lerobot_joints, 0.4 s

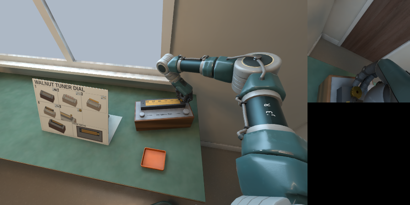R joints 97 39 -113 76 90 -109 164, 551 -298 954, 1 0 -100, -63 -77 0, 17, tips 15 32 123, 23 64 124, 5 64 124, -10 40 63, -22 40 57. Torso joints 711. Base. Camera 132 -24 1432, 66 -17 -73, -26 -97 0
{"j1.pos": 97.1, "j2.pos": 38.7, "j3.pos": -112.8, "j4.pos": 76.0, "j5.pos": 89.7, "j6.pos": -109.0, "j7.pos": 163.9, "grip.pos": 17, "thumb_x.pos": 14.9, "thumb_y.pos": 32.4, "thumb_z.pos": 123.3, "index_x.pos": 23.4, "index_y.pos": 64.1, "index_z.pos": 124.4, "middle_x.pos": 5.5, "middle_y.pos": 63.8, "middle_z.pos": 124.0, "ring_x.pos": -10.2, "ring_y.pos": 39.9, "ring_z.pos": 63.3, "little_x.pos": -21.6, "little_y.pos": 39.8, "little_z.pos": 56.9, "t1.pos": 710.9, "forward.pos": 0.0, "left.pos": 0.0, "turn_left.pos": 0.0}

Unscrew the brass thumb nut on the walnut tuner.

{"j1.pos": 102.9, "j2.pos": 47.1, "j3.pos": -118.3, "j4.pos": 97.6, "j5.pos": 69.6, "j6.pos": -96.5, "j7.pos": 135.4, "grip.pos": 2, "thumb_x.pos": 17.5, "thumb_y.pos": 56.4, "thumb_z.pos": 113.8, "index_x.pos": 21.6, "index_y.pos": 51.1, "index_z.pos": 120.7, "middle_x.pos": 5.5, "middle_y.pos": 52.2, "middle_z.pos": 119.2, "ring_x.pos": -10.2, "ring_y.pos": 40.0, "ring_z.pos": 59.7, "little_x.pos": -21.2, "little_y.pos": 40.3, "little_z.pos": 53.7, "t1.pos": 711.1, "forward.pos": 0.0, "left.pos": -0.1, "turn_left.pos": 0.0}
